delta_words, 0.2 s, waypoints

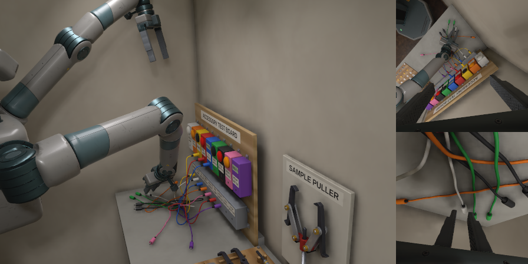R -264 677 1408, -44 69 58, -79 1 -61, 26. L -163 86 1396, 22 97 -7, 28 0 96, 128. Base. Camera 1572, -2 28 96, 100 6 0

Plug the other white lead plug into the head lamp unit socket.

R left 3 down 13 away 3 tipnear 1 tipright 1 L right 0 B500500500
